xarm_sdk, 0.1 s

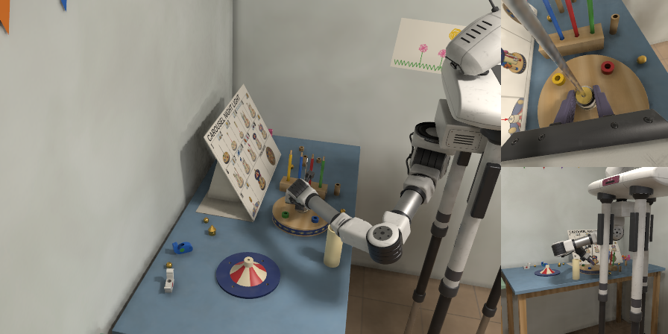R 634 -75 872, 0 -71 -71, -100 1 -1, 32. Base. Camera 508 1432 1912, 18 -84 -51, -97 -23 3
arm.set_servo_cartesian([634.3, -74.6, 871.8, -179.4, -44.9, -90.8])
arm.set_gripper_position(250)
base.move(0.0, 0.0, 0.0)

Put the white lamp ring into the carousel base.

arm.set_servo_cartesian([634.9, -73.3, 867.3, -179.2, -44.8, -90.8])
arm.set_gripper_position(0)
base.move(0.1, 0.0, 0.0)
